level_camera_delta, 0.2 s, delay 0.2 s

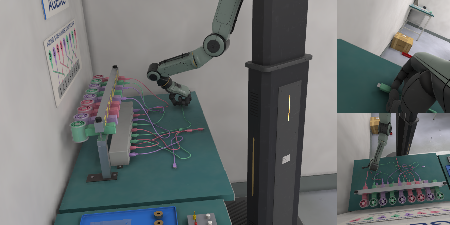R 18 706 1812, -1 96 27, 100 0 3, 0, tips 22 46 129, 25 63 131, 8 53 82, -13 48 74. Base. Camera 713, -3 38 93, 100 7 0

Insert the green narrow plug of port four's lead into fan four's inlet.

R500488500500500500500t500504498i500496498m500501496r500502496 B500500500
